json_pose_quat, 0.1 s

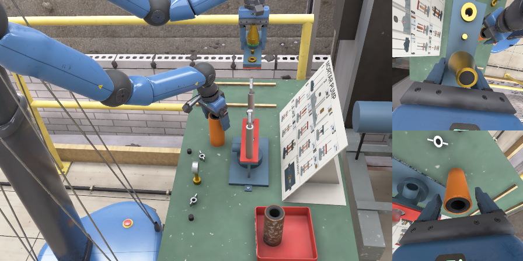R 515 155 105, 15 13 -98, -65 76 0, 80. L 647 267 329, -3 -25 -97, -99 12 0, 56. Base. Camera 521 -893 1048, -6 73 -68, 100 1 -8
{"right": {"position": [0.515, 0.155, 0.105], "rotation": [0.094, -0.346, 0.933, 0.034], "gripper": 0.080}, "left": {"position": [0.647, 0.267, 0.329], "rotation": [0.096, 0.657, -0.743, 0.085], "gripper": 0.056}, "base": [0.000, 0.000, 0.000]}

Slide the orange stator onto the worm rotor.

{"right": {"position": [0.515, 0.155, 0.093], "rotation": [0.095, -0.346, 0.933, 0.034]}, "left": {"position": [0.646, 0.267, 0.331], "rotation": [0.098, 0.656, -0.743, 0.087], "gripper": 0.041}}
